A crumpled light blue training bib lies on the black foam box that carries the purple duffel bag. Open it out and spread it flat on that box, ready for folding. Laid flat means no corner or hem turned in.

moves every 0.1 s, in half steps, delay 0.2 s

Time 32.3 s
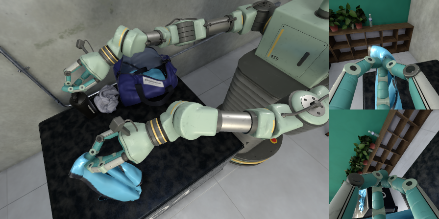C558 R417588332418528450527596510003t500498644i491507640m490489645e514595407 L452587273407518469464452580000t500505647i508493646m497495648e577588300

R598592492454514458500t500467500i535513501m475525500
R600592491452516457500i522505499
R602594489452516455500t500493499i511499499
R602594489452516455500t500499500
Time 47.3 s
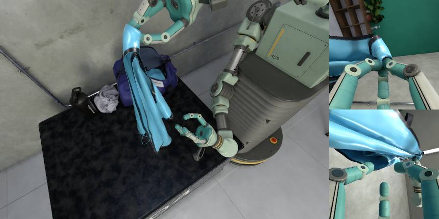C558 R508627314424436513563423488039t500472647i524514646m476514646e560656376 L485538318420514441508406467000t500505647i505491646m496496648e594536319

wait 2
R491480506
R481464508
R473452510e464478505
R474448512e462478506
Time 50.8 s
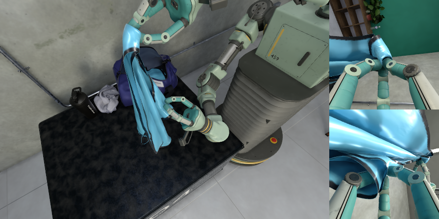C558 R495604321424436513563423488005t500492647i510506647m490506647e544648383 L485538318420514441508406467000t500505647i505491646m496496648e594536319

Rt500503498i493496498m507495498
Rt500506497i495497497m505496497
Rt500519490i480488487m521487486
Rt500530481i468481472m533480471
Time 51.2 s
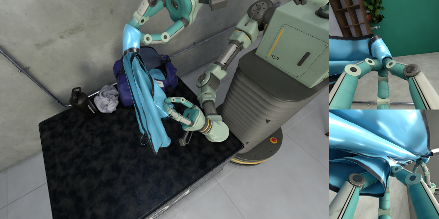C558 R495604321424436513563423488003t500492649i509506649m492506649e544648383 L485538318420514441508406467000t500505647i505491646m496496648e594536319

Rt500536473i461477460m539476459
Rm539476460
Rt500534474i463477462m534474463
Rm530475465
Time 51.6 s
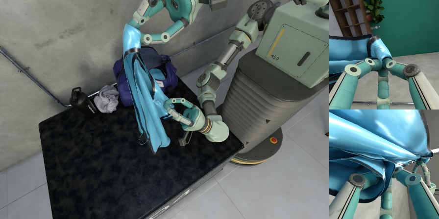C558 R495604321424436513563423488000t500494648i507506647m500508646e544648383 L485538318420514441508406467000t500505647i505491646m496496648e594536319

Rm530475466
hold
hold
hold
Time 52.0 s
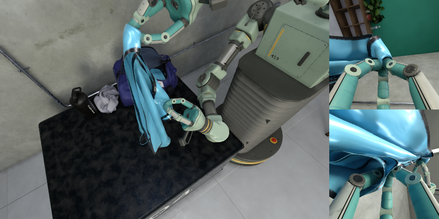C558 R495604321424436513563423488000t500494648i508504647m500507645e544648383 L485538318420514441508406467000t500505647i505491646m496496648e594536319

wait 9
R499494516493486495500 L503506493495502497500
R497492533487470488500 L501516484488506492500
R494490548482458483500e460520580 L499524476485508489500
R493488553482452481500 L499526474483508489500
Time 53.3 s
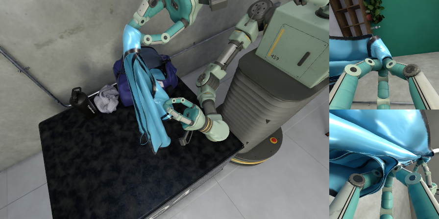C558 R495604322423437512562422492000t500494648i508504647m500507645e543648384 L485538318420514441507405468000t500505647i505491646m496496648e594536319

R493488553482450481500 L499526474483508489500
R493488553482450481500 L499528476483508489500
R493490553482452481500 L499526474483508487500
R490488551482452481500 L499528474481510488500
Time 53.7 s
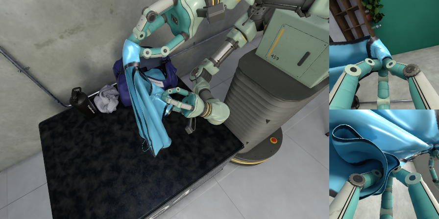C558 R493603329416446496552416516000t500494648i508504647m500507645e537652397 L485543313418514444499403477000t500505647i505491646m496496648e595537314

R485490546481452479500e469496594 L496528472481510488500
R478490543481454477500e466488593 L496532472481510488500
R471492539481454475500 L492536473479510488500
R464494534482456473500 L492538471479510486500
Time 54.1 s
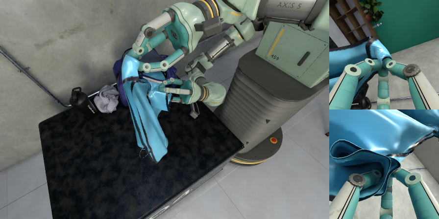C558 R490602337414455477535414537000t500494648i508504647m500507645e532653413 L484548309416514447491401488000t500505647i505491646m496496648e596539309

R455496528482456471500 L488540470477512486500
R447498521483458467500m531475465 L488542470474512485500
R438500517482460465500e471456578 L485548466474512485500
R433500512484460464500 L483550467472512485500
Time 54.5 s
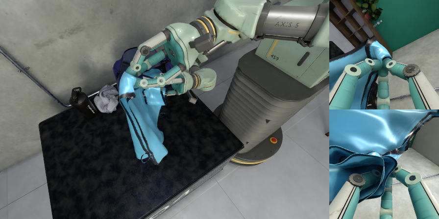C558 R484602342415465460510415552000t500494648i508504647m500507646e527650428 L481554304414514450483401501000t500505647i505491646m496496648e596542304

R429500511484462464500m528475467 L481550467472512485500
R431500510484460464500t500532475m522476471 L481550469472514485500
R431500510484460462500t500530476m520476473 L483548469472514485500
R429500511484460462500t500529477m518476474 L483550467472514483500
